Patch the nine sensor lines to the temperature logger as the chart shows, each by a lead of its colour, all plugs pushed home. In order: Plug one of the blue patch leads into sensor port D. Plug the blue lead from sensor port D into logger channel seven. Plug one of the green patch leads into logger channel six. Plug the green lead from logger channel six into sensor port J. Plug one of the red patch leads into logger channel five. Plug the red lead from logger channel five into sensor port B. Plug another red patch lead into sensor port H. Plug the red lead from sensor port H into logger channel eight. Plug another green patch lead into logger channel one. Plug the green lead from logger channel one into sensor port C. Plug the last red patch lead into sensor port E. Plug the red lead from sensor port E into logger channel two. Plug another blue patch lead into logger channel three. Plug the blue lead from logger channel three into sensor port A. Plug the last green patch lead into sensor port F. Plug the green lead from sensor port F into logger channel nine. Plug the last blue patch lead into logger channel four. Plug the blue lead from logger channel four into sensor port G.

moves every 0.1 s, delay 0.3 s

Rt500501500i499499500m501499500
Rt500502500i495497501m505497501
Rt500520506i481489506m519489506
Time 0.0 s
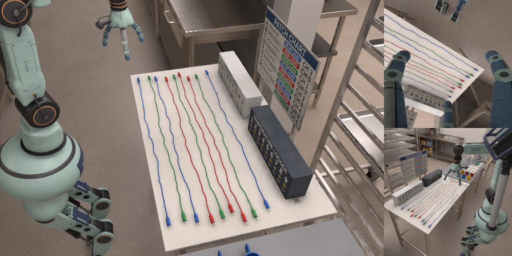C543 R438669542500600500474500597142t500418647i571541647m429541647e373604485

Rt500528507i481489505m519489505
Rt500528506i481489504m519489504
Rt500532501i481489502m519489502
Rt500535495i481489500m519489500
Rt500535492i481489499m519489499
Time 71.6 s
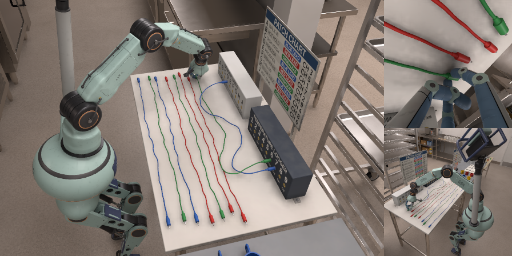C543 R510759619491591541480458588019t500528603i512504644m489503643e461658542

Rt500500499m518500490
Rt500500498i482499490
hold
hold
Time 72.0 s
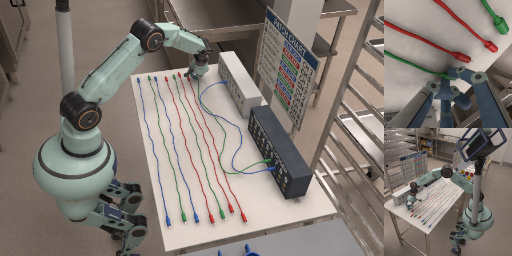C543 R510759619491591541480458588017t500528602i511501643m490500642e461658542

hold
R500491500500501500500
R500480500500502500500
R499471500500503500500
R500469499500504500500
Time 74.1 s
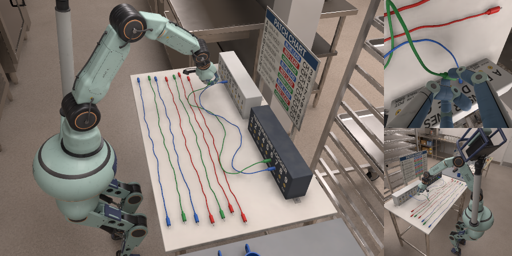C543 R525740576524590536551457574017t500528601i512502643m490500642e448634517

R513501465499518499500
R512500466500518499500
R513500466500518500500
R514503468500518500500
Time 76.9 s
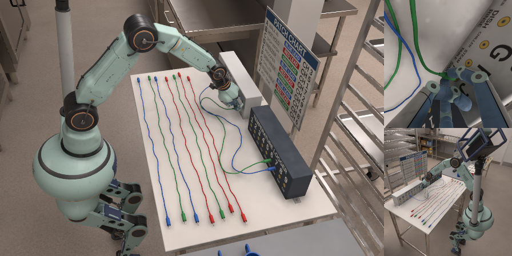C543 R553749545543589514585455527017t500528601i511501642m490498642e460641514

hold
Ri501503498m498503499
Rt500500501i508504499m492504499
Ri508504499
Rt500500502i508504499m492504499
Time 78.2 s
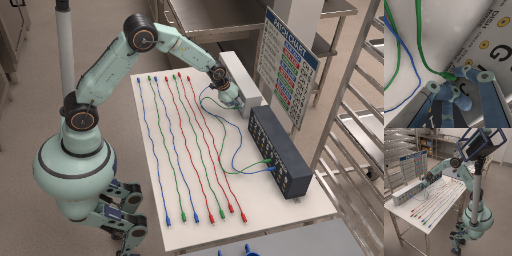C543 R552749545543589514585455527029t500528601i517509645m483509645e459641514

R499500500
R495501499500502501500t500500502
R491501498499504501500
R490501498499504501500
R491501499500504502500
R495501499
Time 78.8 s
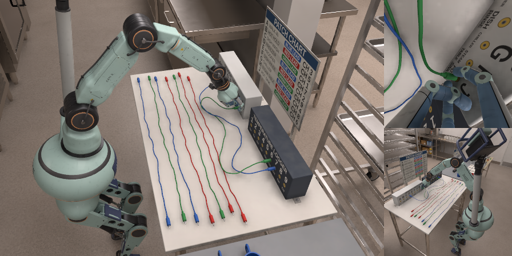C543 R551749545542590512586456525029t500529602i517509647m483509647e458640514

hold
hold
Ri492496500m508496501
hold
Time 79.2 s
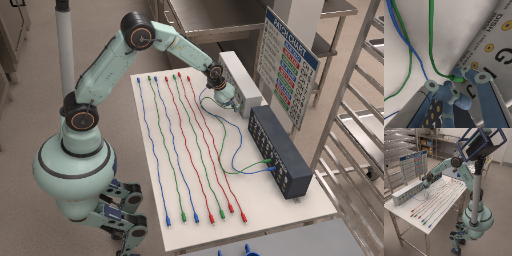C543 R548749544541590510588457522029t500529603i517509647m483509646e457639514

Ri491495500m509495500
Ri491495499m508495498
Ri489495497m513494495
R499500500i487495496m513494495
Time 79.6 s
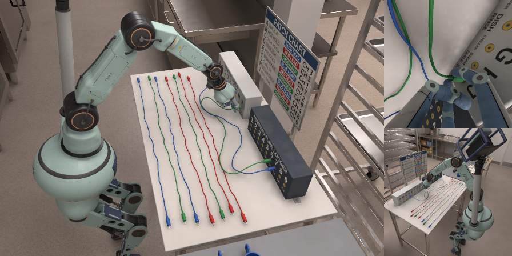C543 R548749544541590510588457522022t500529603i513507648m487507648e457639514

Ri490498497m510498497
R500500500i490500497m508499497
hold
hold
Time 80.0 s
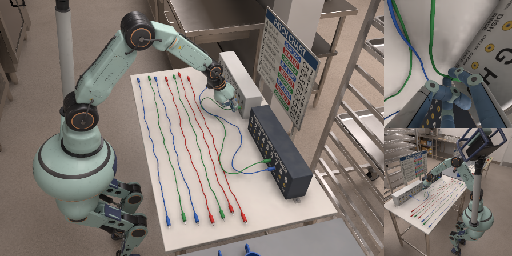C543 R548749544541590510588457522016t500528603i510503649m491503648e457639514

R501499500
R502498500
R504498501
R506498502
R508499502
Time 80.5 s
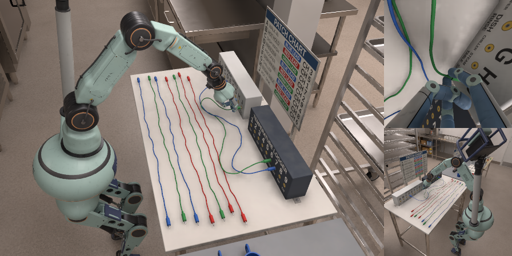C543 R548749544541591510588458522016t500528603i510503649m491503648e457639514

R509499502
R509499502t500500499
R508500502i492507498m508505498
R507501501i492508499m507507499
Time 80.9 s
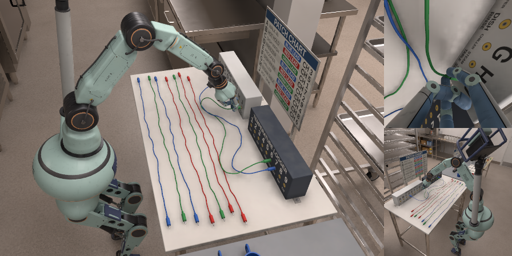C543 R549748545541591510588458522016t500529603i509498648m491498647e458640514

Rt500500501i493509500
R506500501500500499500i493510500m506509500
hold
hold
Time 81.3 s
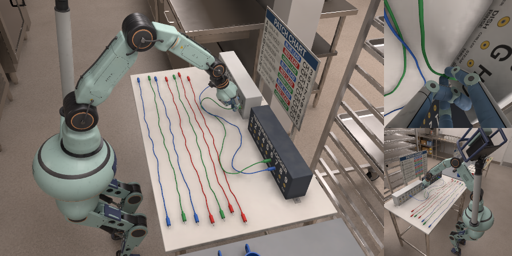C543 R550748545541591510588458522017t500529602i509496647m491496646e459641515

R505500502
hold
R506500502
R508500502
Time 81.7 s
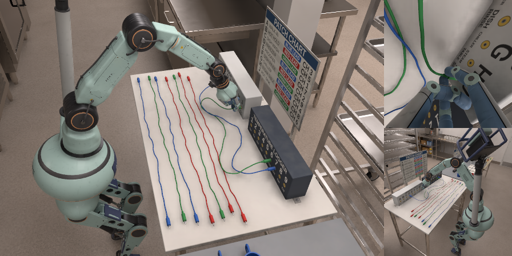C543 R550748545541591510588458522017t500529603i509496647m491496646e459641515

hold
R506500502
hold
hold
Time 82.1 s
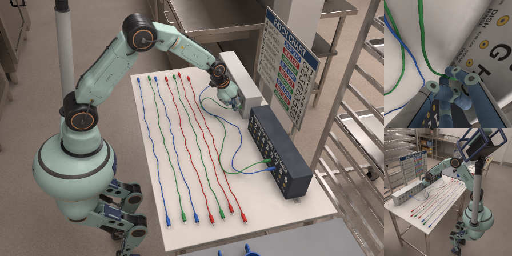C543 R551748545540591510588458522017t500529603i509497647m490496646e459641515

Ri508505500m493505500
Rt500499498m492505500
hold
Ri507505499m494507499
Rt500500499i504506500m495507500
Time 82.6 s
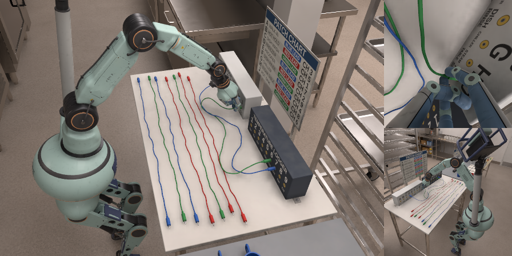C543 R551748546541591510588458522019t500529603i511497646m488496645e459641515

Ri501506500m499507501
Rt500500501i499505501m501505502
Ri498504500m502503501
Rt500500502
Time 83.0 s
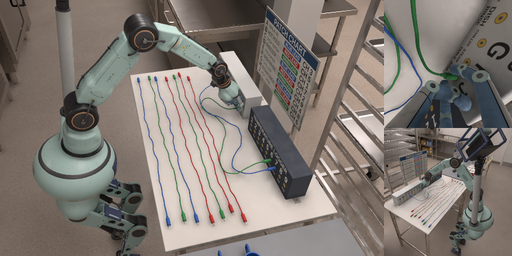C543 R552748546541591510588458522029t500528600i519504646m481505645e459641515

Rm501501500
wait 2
R495492498500502500500m501500500
R489484495500504500500
R486481487500508500500
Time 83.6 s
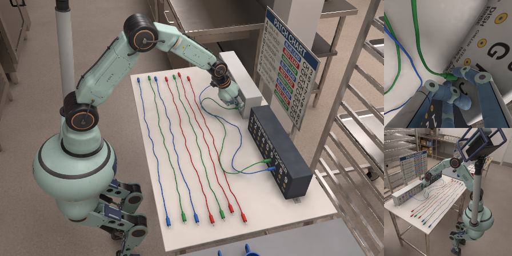C543 R552748546541591510588457522028t500528602i517509646m483509647e459641515

R486482475500512500500
R491489462500515500500
R497498453500516501500
R501501449499517501500
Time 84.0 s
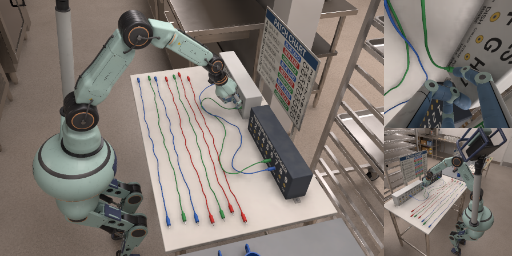C543 R548741541542590506589457514028t500528603i517509647m483509647e452635512

R501502448499517500500
R500502448500518500500
R500501448500518500500
R501501448499517500500
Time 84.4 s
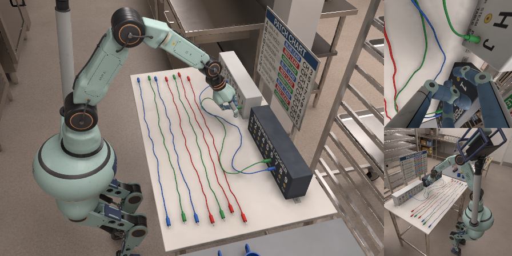C543 R546740520542591496590458491028t500528602i517509647m484509647e450633506

R500501447499517500500
R500502448499518500500
R500502448499518500500
R501501449499517500500
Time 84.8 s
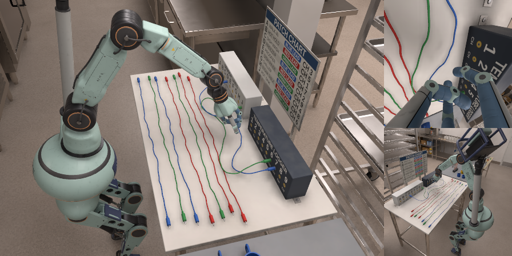C543 R546741497540591485585458468028t500528603i517509647m484509647e451632501

R501501448500517500500
R500502448500517500500
R500502447499518500500
R501501448499517500500
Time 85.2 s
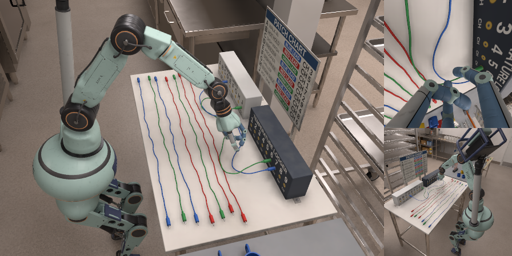C543 R546741473534591475573458446028t500528602i517509647m484509647e454634495

R501501448499517500500
R500502449499517500500
R500502449500517500500
R501503449500517500500
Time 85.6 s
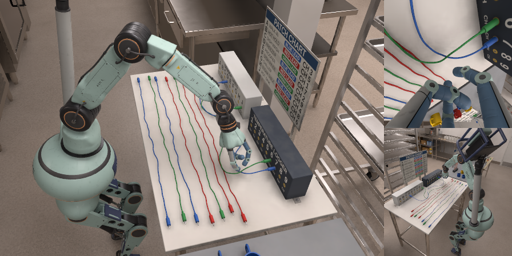C543 R545742450526591467557458429028t500528602i517509647m484509647e459638487

R501505450499517500500
R501514459499515500500
R502522470499512500500
R503522483499508499500
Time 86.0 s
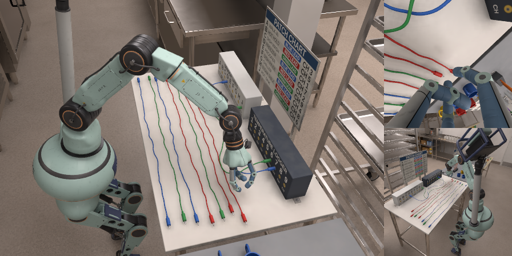C543 R545743427516591462536458417028t500528602i517509647m484509647e465646478

R501517492499505499500
R500510497
hold
hold
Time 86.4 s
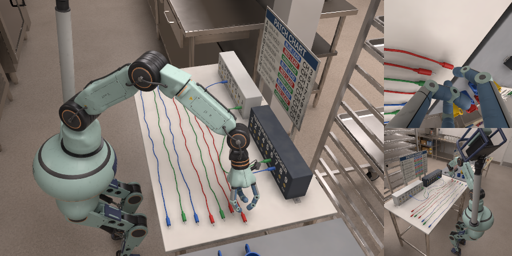C543 R546752415510591459522458412028t500528602i517509647m484509647e470653473

hold
R500501500
R500503500
R501505500
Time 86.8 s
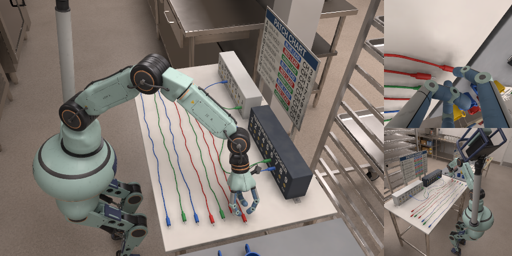C543 R546753415510590458521457412028t500528603i517509647m484509647e471654473

R501506500
R500506500500499500500
R500505500
R500505500
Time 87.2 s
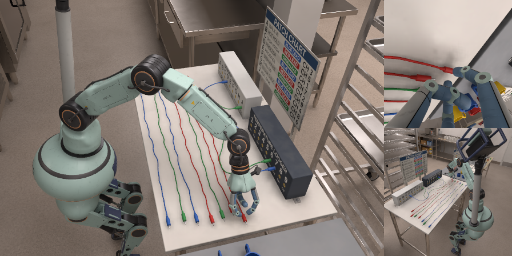C543 R546755415510590458521457412028t500528602i517509647m484509647e471655472

R500506501
R500506501
R500505500
R500504499
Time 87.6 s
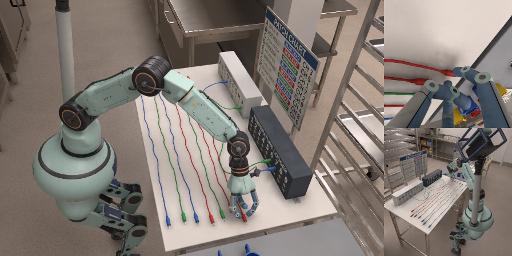C543 R546758415510590458522457412028t500528602i517509647m484509647e472656472

R500503500
R500502500
R500502500
R500503500
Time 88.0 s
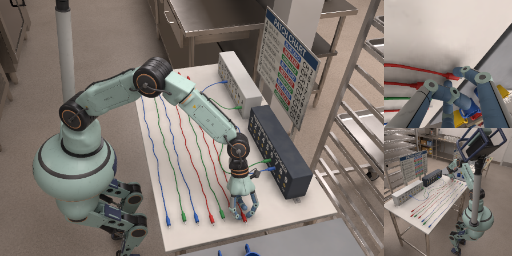C543 R546759415510590458522457412028t500528602i517509647m484509647e472657472

R500500500m499500499
hold
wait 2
Rm500500501
hold
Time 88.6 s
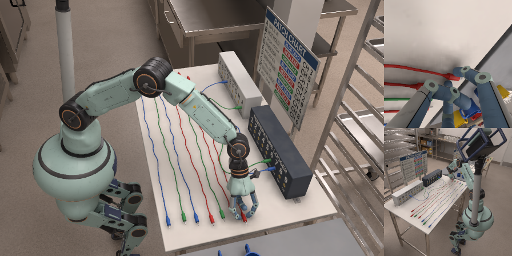C543 R546760415510590458522457412028t500528602i517509646m483509646e473657472

hold
R500499500
Rm501500500
hold
hold
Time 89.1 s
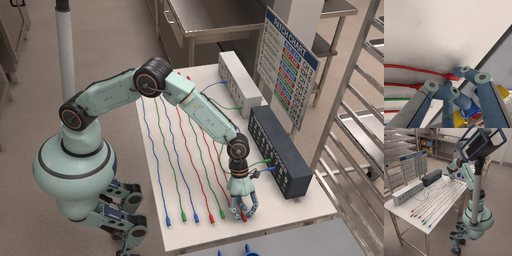C543 R546759415510590458522457412028t500528602i517509646m483510647e472657472

hold
Ri486492494m514492494
Ri484491491m516490491
Ri484491491m516491491
Ri484493489m516492489
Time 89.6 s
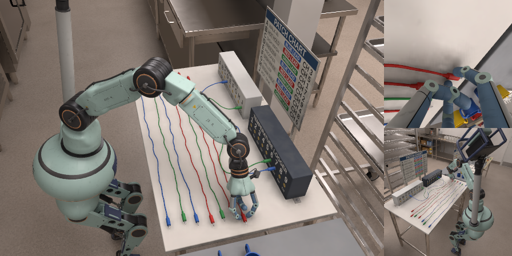C543 R546759415510590458522457412025t500528603i515508646m486508646e472657472

Ri482496489m517495490
hold
Rt500500499
Rt500500498
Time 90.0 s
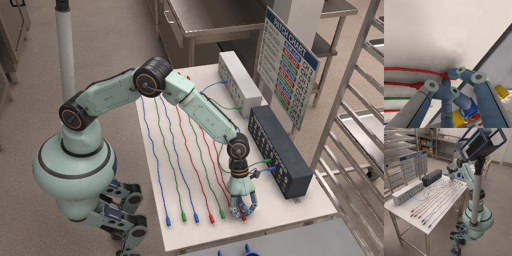C543 R546759415510590458522457412017t500528603i511501643m489501643e472656472

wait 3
R500491500501499500500
R500480500501497500500
R500470500500496500500
R500467502500495500500
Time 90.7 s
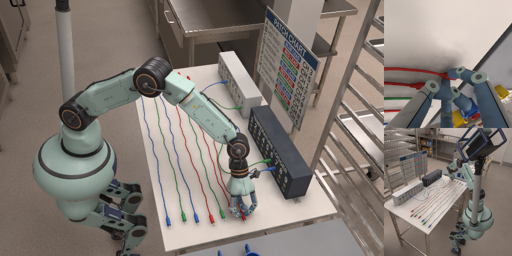C543 R546759415510590459522457412017t500528601i511501643m489501643e472656472

R501472509500490500500
R502482516500486500500
R502490522500484500500
R503496524500482500500
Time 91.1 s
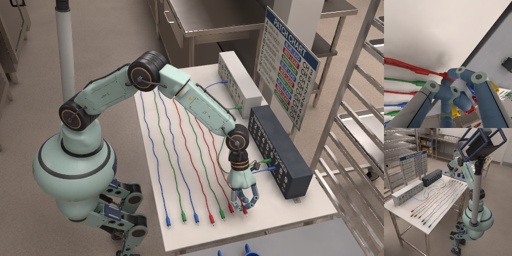C543 R546746416514591460529458414017t500528601i511501643m489501643e467649474

R503498524500482500500
R503499525500481500500
R503499525500481500500
R503499525500482500500
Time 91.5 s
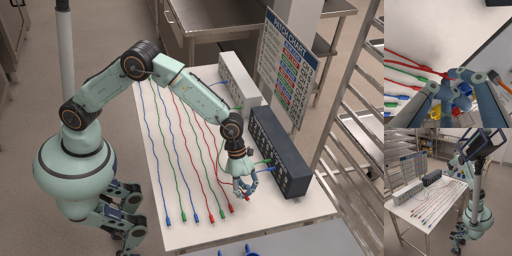C543 R548742426524590465550457425017t500528600i511501642m489501643e462643479

R503499524500482500500
R503499525501481500500
R503498525501481500500
R503499524500482499500
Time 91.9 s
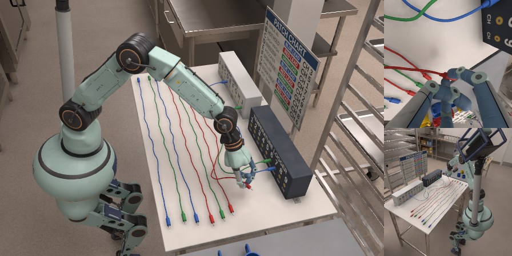C543 R549742437533590472569457442017t500528600i511501642m489501643e459640482

R503499525500482500500
R503498525500481500500
R503499524501481500500
R503499525501481500500
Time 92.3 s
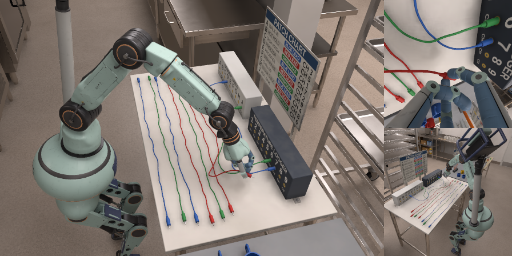C543 R551741448540590482582457463017t500528601i511501642m489501643e457637484

R503499525500481500500
R504499524500482499500
R504499524500481499500
R505500523500482500500
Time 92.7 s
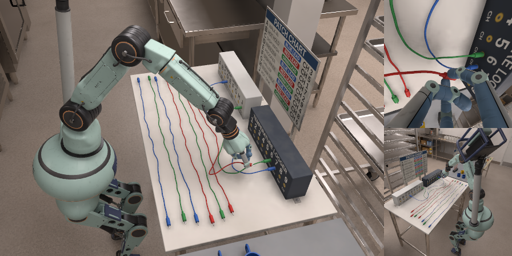C543 R552741459543590495589457488017t500528600i511501642m489501643e456636486

R512506521500484500500
R518512517501486500500
R518514511501490500500
R515511506500494500500
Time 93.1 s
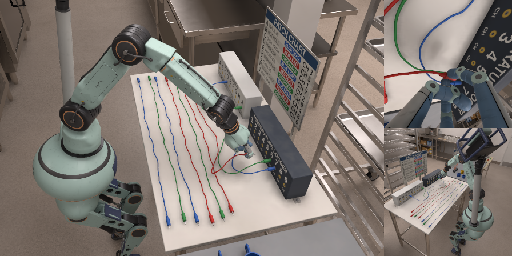C543 R555741470543590506589456513017t500528601i511501642m489501643e458638487

R508506502
hold
hold
hold
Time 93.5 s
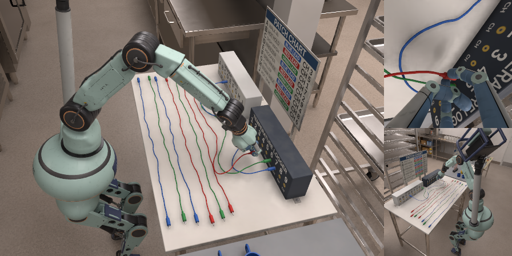C543 R562746475542590512587457524017t500528600i511501642m489501643e464644486

R505503501500499499500
R509506502500498499500
R509506502
R508503502
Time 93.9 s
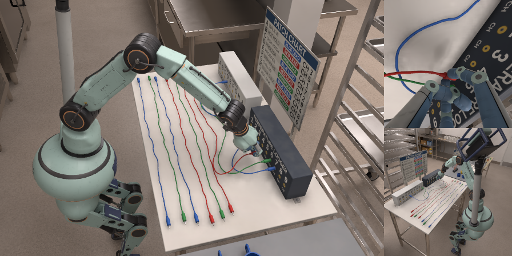C543 R562746475542590512586456525017t500528600i511501642m489501643e465644486

R507501502
R507500502
R506500501
R506500501
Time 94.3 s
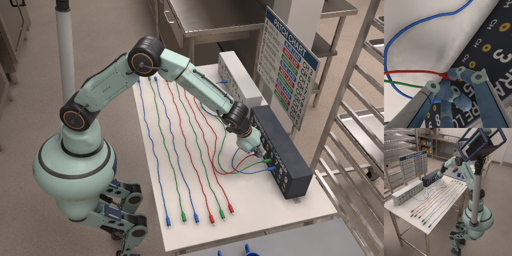C543 R566748476542590513586456526017t500528601i511501642m489501643e468647486

R506499502
R506500502
R505500501
R503500500
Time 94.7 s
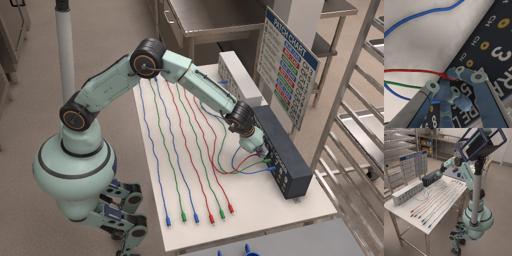C543 R568748476542590513586456526017t500528600i511499642m489498642e469648486

R500500499
R499500499
hold
hold
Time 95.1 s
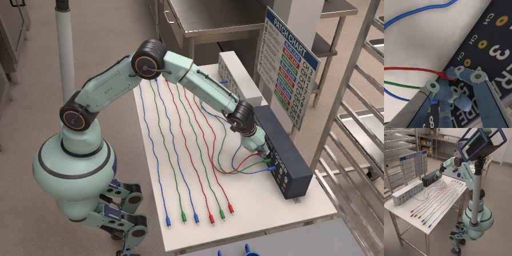C543 R570748476542590513586456526017t500528601i511499642m489497642e469649486

Ri502503500m497503500
Ri508504499m492504499
Rt500500501
Ri508504499m492505499
